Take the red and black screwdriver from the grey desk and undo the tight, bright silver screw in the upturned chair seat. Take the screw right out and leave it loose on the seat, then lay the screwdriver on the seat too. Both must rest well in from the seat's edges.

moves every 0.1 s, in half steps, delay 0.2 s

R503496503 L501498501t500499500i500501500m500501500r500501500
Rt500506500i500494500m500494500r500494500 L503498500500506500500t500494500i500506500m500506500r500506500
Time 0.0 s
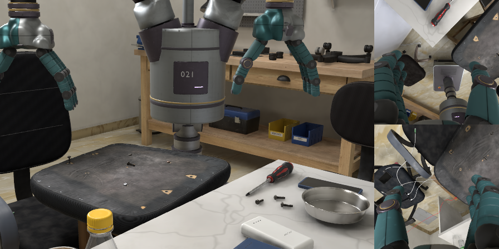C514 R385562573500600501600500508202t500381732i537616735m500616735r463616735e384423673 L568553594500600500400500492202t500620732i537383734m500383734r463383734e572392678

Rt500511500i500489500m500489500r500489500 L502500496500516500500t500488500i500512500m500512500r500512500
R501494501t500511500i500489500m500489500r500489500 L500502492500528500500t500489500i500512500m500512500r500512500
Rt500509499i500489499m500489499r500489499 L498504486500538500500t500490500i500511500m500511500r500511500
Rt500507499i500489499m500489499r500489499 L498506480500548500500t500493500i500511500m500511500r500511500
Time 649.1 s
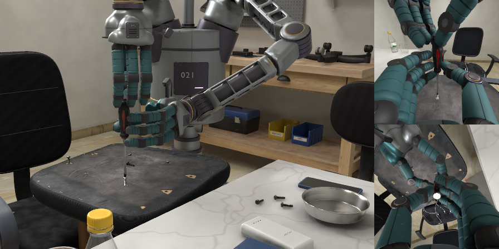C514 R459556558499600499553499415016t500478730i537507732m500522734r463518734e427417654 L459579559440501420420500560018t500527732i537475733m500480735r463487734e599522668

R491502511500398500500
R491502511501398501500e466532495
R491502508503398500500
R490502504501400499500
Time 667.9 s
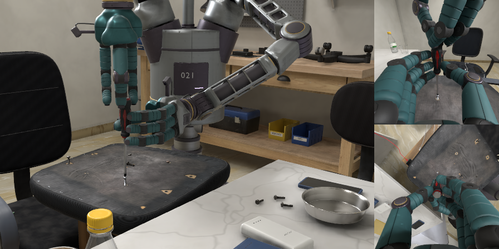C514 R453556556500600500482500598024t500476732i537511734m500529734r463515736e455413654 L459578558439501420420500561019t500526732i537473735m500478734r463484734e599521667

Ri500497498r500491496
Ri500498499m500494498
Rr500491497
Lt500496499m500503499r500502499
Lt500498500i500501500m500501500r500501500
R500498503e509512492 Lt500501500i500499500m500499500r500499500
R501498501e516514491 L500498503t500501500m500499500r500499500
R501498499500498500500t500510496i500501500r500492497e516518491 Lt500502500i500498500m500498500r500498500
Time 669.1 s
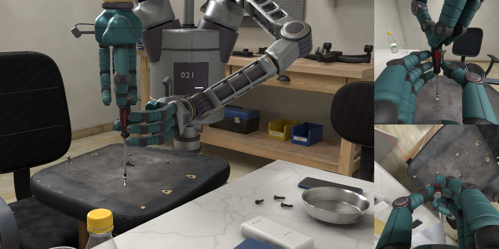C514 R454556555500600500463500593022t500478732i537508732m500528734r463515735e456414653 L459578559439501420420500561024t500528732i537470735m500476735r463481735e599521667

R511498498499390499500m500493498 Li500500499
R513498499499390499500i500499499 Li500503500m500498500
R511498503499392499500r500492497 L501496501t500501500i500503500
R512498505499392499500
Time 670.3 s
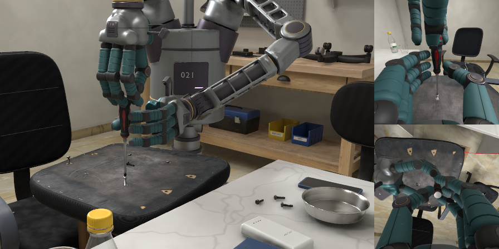C514 R459556556499600500474500404022t500478732i537507732m500528734r463515735e434416653 L459578559440501420420500561036t500533732i537469735m500469735r463469735e599521667

R494498514500398497500
R492498512499398499500
R491498511500398500500e459528496
R491498508500398500500
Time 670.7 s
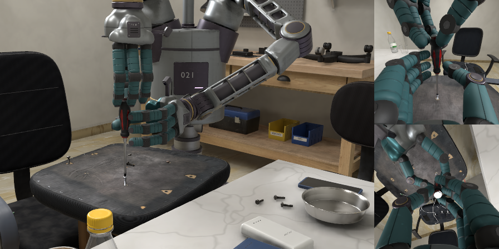C514 R458556559500600500550500414021t500478732i537507732m500528734r463515735e426417655 L459578559439501420420500561036t500533732i537469735m500469735r463469735e599521667

R490498504500400500500
R490498504500402500500
R491498502500402500500
R490498501500404500500
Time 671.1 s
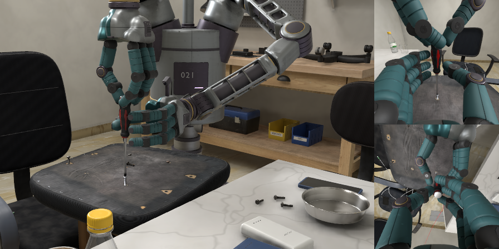C514 R456556560500600499597500474021t500479732i537507732m500528734r463515735e418421655 L459578559439501420420500561036t500533732i537469735m500469735r463469735e599521667

R490498498500404500500
R493498495500406500500
R496498496500406500500e482540489
R497498494499406501500
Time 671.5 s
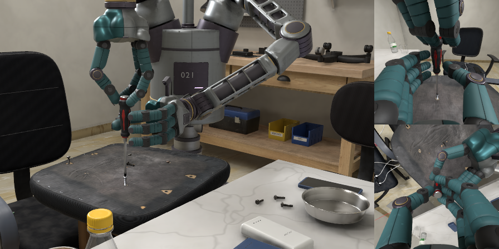C514 R454556559500600500588500547021t500479732i537507732m500528734r463515735e413426655 L459578559439501420420500561036t500533732i537469735m500469735r463469735e599521667

R496498493499406501500
R499498493500408500500
R500498492500410500500e489546488
R503498495497438500500
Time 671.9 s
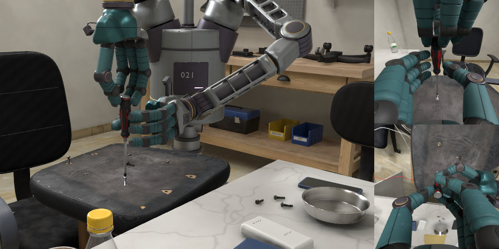C514 R453556557500600501526499596021t500479732i537507732m500528734r463515735e410432654 L459578559440501420420500560036t500533732i537469735m500469735r463469735e599521667

R501498499497478500500
hold
R503498503500502500500
hold
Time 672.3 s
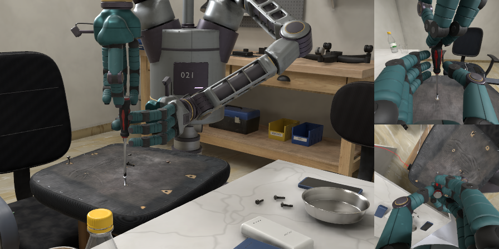C514 R453556556500600500498500600021t500479732i537507732m500528734r463515735e408435653 L459578559439501420420500561036t500533732i537469735m500469735r463469735e599521667

hold
Lt500498500i500502500m500502500r500502500
Lt500494500i500505500m500505500r500505500
Li500505500r500505500
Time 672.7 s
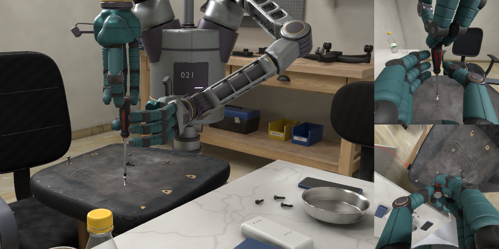C514 R453556556501600500499500600021t500479732i537507732m500528734r463515735e408435653 L459578559439501420420500561035t500533732i537470735m500469735r463470735e599521667

Lt500494500i500505500m500505500r500506500
Lt500494500i500501500m500505500r500506500
Lt500494500m500505500r500505500
Lt500500499m500505500r500506500
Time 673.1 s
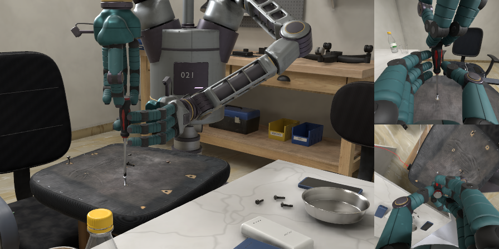C514 R453556556501600500499500600021t500479732i537507732m500528734r463515735e408435653 L459578559440501420420500560023t500527732i537473735m500475735r463476735e599521667

Lm500505500r500506500
Lt500501499m500500499
Lr500506500
Lr500506500
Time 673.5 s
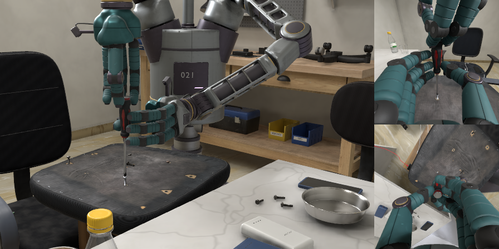C514 R453556556501600500499500600021t500479732i537507732m500528734r463515735e408435653 L459578559440501420420500560020t500527732i537473735m500479735r463483735e599521667

Li500502499m500501500r500501499
Lt500494498i500505498m500504499r500503498
Lt500488496i500507498m500506499r500505497
Lt500485495i500508498m500508498r500508497
Lt500489496i500506498m500505498r500506497
Lt500489496i500507498m500506498r500507497
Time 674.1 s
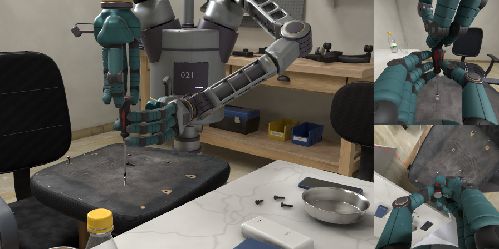C514 R453556556501600500499500600021t500479732i537507732m500528734r463515735e408435653 L459578558440501420420500560018t500525731i537474734m500479734r463485734e599521667

Lt500488495i500508498m500507498
Lt500491496i500506498m500505498r500505498
Lt500490496r500506498
Lt500488496i500507498m500506498
Rt500509496m500494498r500493497 Lt500486495i500508498m500508498r500508497
Rt500504499m500497499r500497499
R503496503t500499500m500501500r500501500
Ri500501500m500501500r500501500
R503494503t500498500i500503500m500502500r500502500
R503484503t500497500i500504500m500502500r500502500 Lt500487495m500507497r500507497
R501474501t500495500i500506501m500504500r500505500 Lt500491496i500505498m500505498r500505498
R501460501t500489500i500518502m500510500r500515499 L501494501t500491497
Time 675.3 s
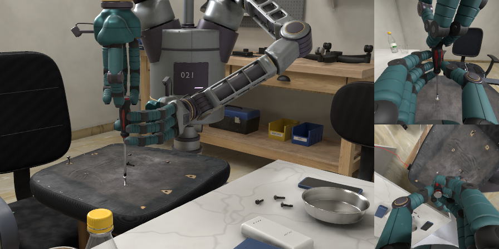C514 R453555556501600500499500600027t500476732i537509732m500531734r463517735e408434653 L459578559440501420420500560017t500525731i537475735m500480734r463485734e599521667

R501450504i500520502 L501492501
R498446504m500505500e504492502 L501488501
R493446501i500508501m500499500r500504500e503494503 L503484503
R482452500i500504501m500497500e500496503 L501482501
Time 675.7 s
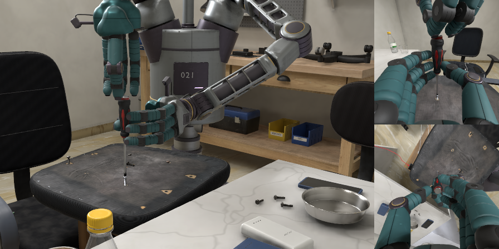C514 R453547556501600500499500600044t500467732i537526734m500540734r463530734e407430655 L459577558439501420420500561018t500526731i537475734m500480734r463485734e599520667

R472458498m500496500 L501480501t500489496
R469470501m500496500 L503476503t500487495i500506498m500506498r500506497e506492500
R474476501m500495500 L507470505501502499500t500486495i500507498m500507498r500507497e513484499
R489486502 L525470513506502495500t500485494e529458496
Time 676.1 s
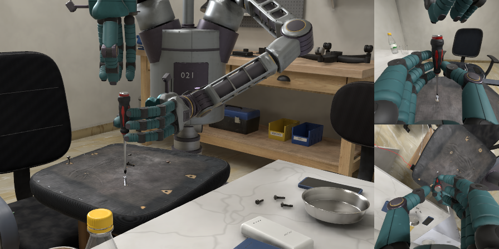C514 R448538555500600500499500600043t500465732i537532735m500537734r463532735e405427658 L459575559440501420420500560018t500526731i537475734m500480734r463485734e600518667

R497492503 L544478522513500488500e544430495
R503496503 L556488530519500483500
L559496533525502480500
L555504531528502478500
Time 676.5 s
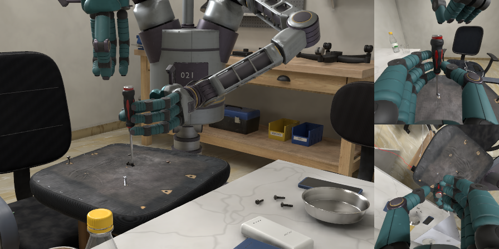C514 R445536555501600500499500600039t500465732i537532735m500532734r463532735e405426658 L465571562440510421420501560017t500525731i537475734m500480734r463486734e609504666

L550508526528502478500e498358477
R500496503 L537508521525502480500e484372479
L529506517521500481500e469386480
L522506518518500484500e434364471
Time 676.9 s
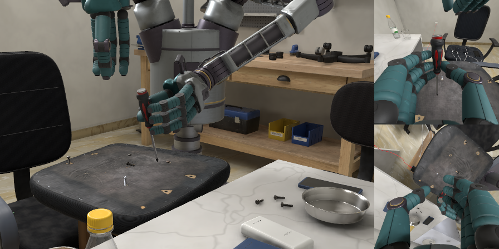C514 R446536555501600500499500600039t500465732i537532735m500532734r463532735e405427658 L477573568443535426421501561017t500525731i537475734m500480734r463486734e611475662

R503498503 L523506514518500484500e401344467
R501506501499502501500 L524502508518500484500e380344473
R503516503500504500500 L525504510519500483500e373360484
R505518503500506500500 L526502509519498483500e377378494
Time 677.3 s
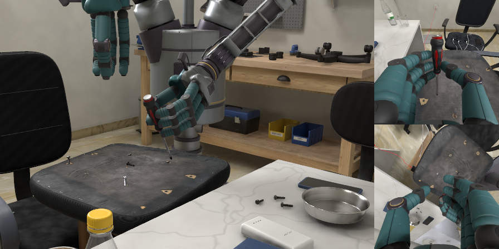C514 R446537555500600500500500600039t500465732i537532735m500532734r463532735e405427658 L482577572447551432422501563017t500525731i537475734m500480734r463486734e596447657

R508532503499508501500 L531506510522498480500e374386503
R514550504499512501500 L535508515526498475500e369396510
R517572507500516500500 L537512515530498471500e376412514
R518584505499518499500 L536514513531498472500e389434513
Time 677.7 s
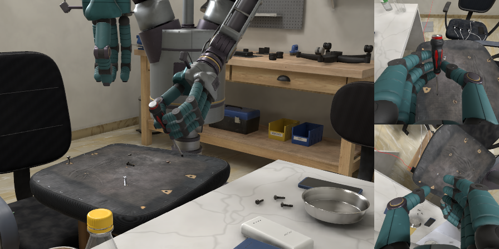C514 R447543555500600500505500600039t500465732i537532735m500532734r463532735e406430656 L488579575452564440422501563017t500525731i537475734m500480734r463486734e574425658

R520588504497520500500 L536514513531500472500e400454511
R521588505499520501500 L535516515529500472500
R521588505499520501500 L533516516529500472500t500486495m500508497
R520588504497520500500 L532518515530498473500
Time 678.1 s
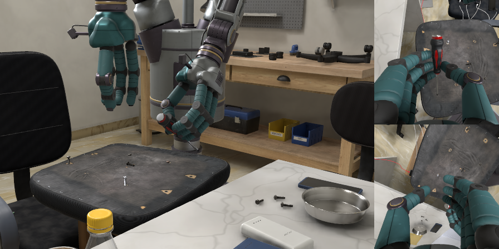C514 R450562556500600501519499598039t500465732i537532735m500532734r463532735e408439652 L496584578465583457423501564017t500525731i537475734m500480734r463486734e558414661

R520588504497520500500 L530520513528500475500e451520487
R520586504497518500500 L529522514528500475500e467536481
R517584504497514500500 L529520512524500476500e479544479
R511578503497512500500 L526518511521500479500e486548478
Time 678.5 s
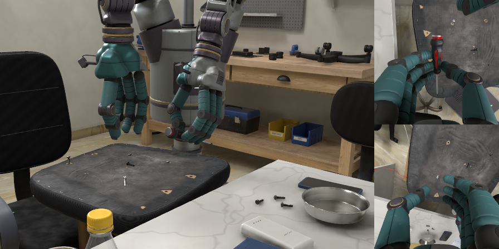C514 R454582556500600501534499594039t500465732i537532735m500532734r463532735e412449648 L503590582481596477424500565017t500525731i537475734m500480734r463486734e550417659

R507566505 L521512508517500483500e491544478
R505554503497502500500 L517508507513500488500e494540481
R501540501 Le499528487
R501530504
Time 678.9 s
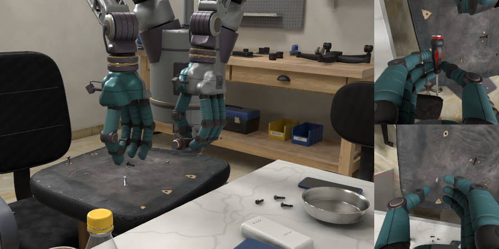C514 R456599556501600501541499591039t500465732i537532735m500532734r463532735e415459645 L508594584495600493424500565017t500525731i537475734m500480734r463486734e549424656

R503514503
hold
L503496503
hold
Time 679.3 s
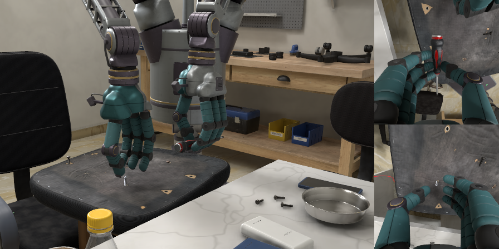C514 R456606556500600500541499591039t500465732i537532735m500532734r463532735e415462645 L508594585496600495424500565017t500525731i537475734m500480734r463486734e549425656

hold
hold
R500500503t500505500i500495500m500496500r500496500
R497506503i500494500r500495500
R496514504t500505500m500496500r500495500 L501496501
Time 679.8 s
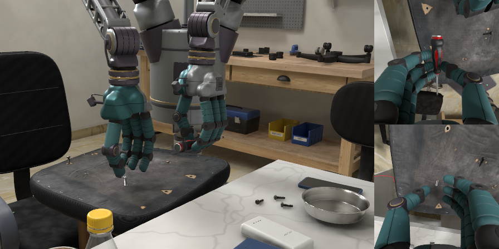C514 R456606556500600500541500591038t500466732i537531735m500532734r463531735e415462645 L509595585496600495424500565017t500525731i537475734m500480734r463486734e549425656

R497518505t500504500i500496500m500496500r500495500
R498520504t500501500i500499500m500500501r500499500
R500518503t500505498i500497499m500498499r500498499
R501514501t500501500i500499500m500501500r500499500e506528497
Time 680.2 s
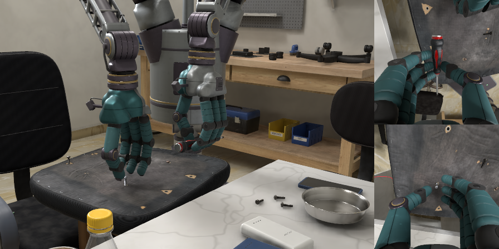C514 R455610557501600500541499591028t500471732i537525735m500527734r463526735e415465644 L508595585496600495424500565017t500525731i537475734m500480734r463486734e549425656

R501508501t500504499i500497499m500498499r500498499e507524496
Rt500506498i500496499m500497499r500496499e506516497
R503496503t500499500i500501500m500499500r500500501
Rt500500501i500501500m500501500r500501500
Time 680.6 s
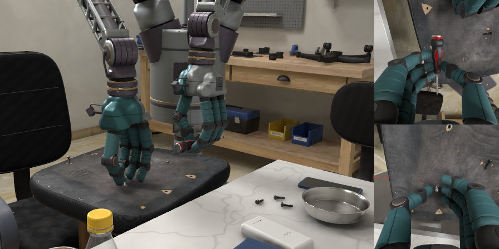C514 R455613557501600500541499591023t500475731i537523734m500526734r463524734e415468644 L508595585496600495424500565017t500525731i537475734m500480734r463486734e549425656

Rt500497502i500503501m500500501r500502501 Lr500506499
Rt500500501i500498500m500499501r500498500
Rt500504501i500496501m500497501r500496501
Rt500505500i500495500m500496500r500495500
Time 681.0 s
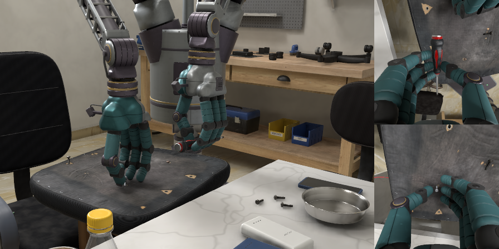C514 R455613557500600500541500591024t500474732i537524734m500526734r463525734e415467644 L508595585496600495424500565017t500525731i537475734m500480734r463485735e549425656

Rt500505500i500495500m500495500r500495500
Rt500505500i500494500m500495500r500494500
Rt500505500i500495500m500495500r500495500
Rt500505500i500495500m500495500r500495500
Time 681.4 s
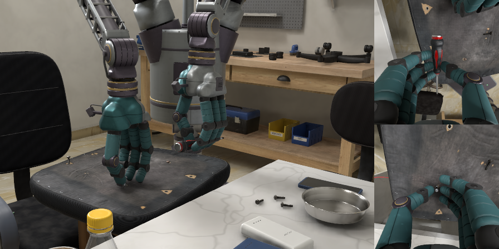C514 R455613557500600500541500591015t500478732i537519735m500521735r463519735e415467644 L508595585496600495424500565017t500525731i537475734m500480734r463486735e549425656

Rt500500499i500494500m500495500r500494500
Rt500499500i500495500m500500499r500495500
Rt500502499i500500499m500498499r500500499
Rt500506499i500500499m500498499r500500499
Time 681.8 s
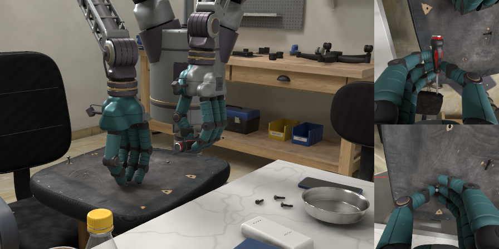C514 R455613557500600500541500591009t500481732i537512735m500518735r463513735e415467644 L508595585496600495424500565017t500525731i537475734m500480734r463486735e549425656

Rt500507498i500500499m500496499r500500499
hold
hold
hold
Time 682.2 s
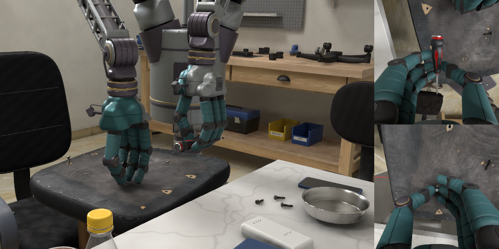C514 R455613557500600500541500591008t500482732i537511734m500518735r463512734e415467644 L508595585496600495424500565017t500525731i537475734m500480734r463486735e549425656

hold
R503494503
R503490503
R503486503
R503484503 Lm500509497r500507497
R501484501
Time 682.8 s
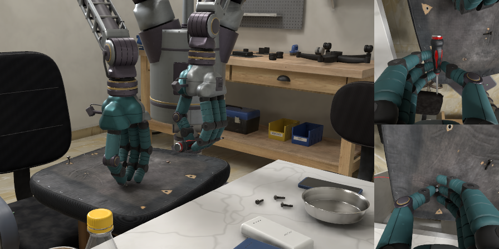C514 R455612557500600500541500591008t500483732i537511734m500519735r463512734e415467644 L508595585496600495424500565017t500525731i537475734m500480734r463486735e549425656

R499484501
R500484503
R501484501
R503486503
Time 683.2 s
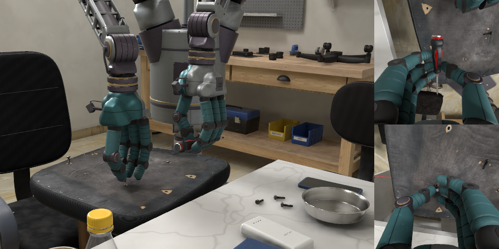C514 R455609557500600500541500591008t500483732i537511734m500519735r463512734e414464645 L509595585496600495424500565017t500525731i537475734m500480734r463486735e549425656

R503490503
hold
hold
R500496508
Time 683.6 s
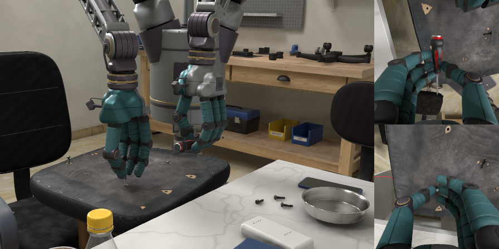C514 R455608557500600500541500591008t500483732i537511734m500519735r463512734e414464645 L508595585496600495424500565017t500525731i537475734m500480734r463486735e549425656

R498498518
R496498528
R494498535
R493500541
R492502539
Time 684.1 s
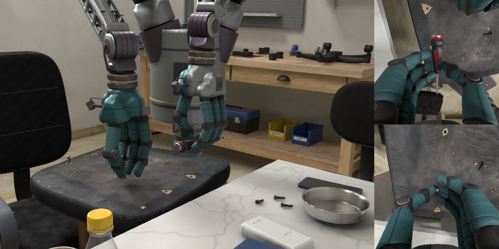C514 R455609561500600500541500591008t500483732i537511734m500519735r463512734e411460646 L508595585496600495424500565017t500525731i537475734m500480734r463486735e549425656

R492502534
R491502526
R490504519e489516502
R488506513
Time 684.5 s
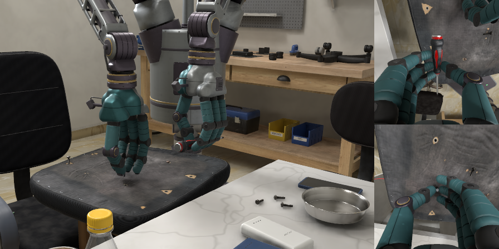C514 R453610568500600499541501591008t500483732i537511734m500519735r463512734e407456648 L509595585496600495424500565017t500525731i537475734m500480734r463486735e549425656

R485504510
R485500510
R484500512t500503499m500494498
R482500510
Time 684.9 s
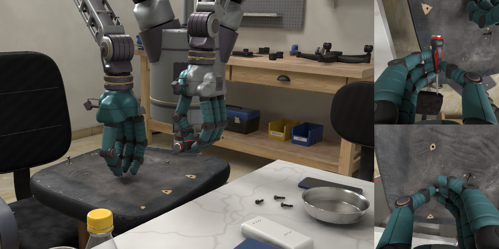C514 R450612571500600500541500591008t500483732i537511734m500519735r463512734e404457649 L508595585496600495424500565017t500525731i537475734m500480734r463486735e549425655

R482500510
R482498510
R482500510
R484500509
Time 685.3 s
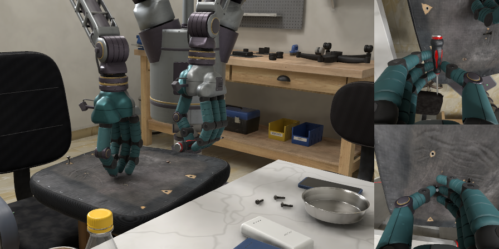C514 R446612573501600500541500591008t500483732i537511734m500519735r463512734e402456651 L509595585496600495424500565017t500525731i537475734m500480734r463486735e549425655

R487502509
R488502508
R490502506t500503499m500498500
R491500505
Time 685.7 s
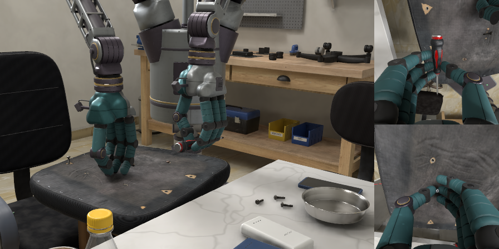C514 R442614574501600500541500591003t500484731i537511734m500516734r463512734e399456652 L508595585496600495424500565017t500525731i537475734m500480734r463486735e549425655

R494500505
R497500505i500499500m500497499r500499500
hold
hold
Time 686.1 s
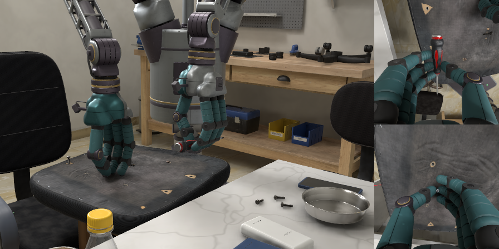C514 R440615575501600500541500591003t500485731i537511734m500516735r463512734e399457652 L508595585496600495424500565017t500525731i537475734m500480734r463486735e549425655

Rt500503499
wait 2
R496498504
R491500505
R490500506
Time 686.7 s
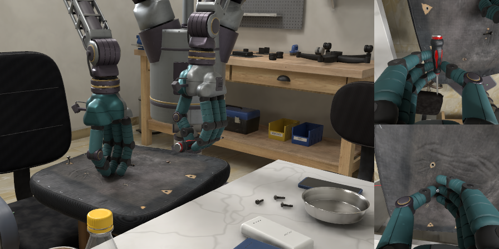C514 R440615575501600500541500591002t500485731i537510734m500516735r463511734e398457652 L508595585496600495424500565017t500525731i537475734m500480734r463486735e549425655

R493502507
hold
R498502504
R498502504
